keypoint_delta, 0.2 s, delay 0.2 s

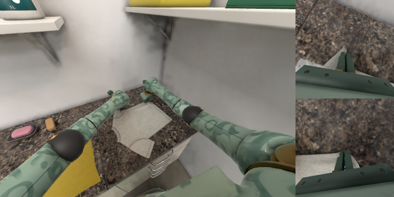R -15 535 542, -19 95 26, 79 -1 61, 4. L -211 535 469, -33 85 41, 79 1 61, 4. Base. Head -20 43. Camera 966, 0 68 73, 100 0 0

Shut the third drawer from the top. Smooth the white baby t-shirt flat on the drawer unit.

R508500506476501483524500519 L500501501524499517476499481 B500500500
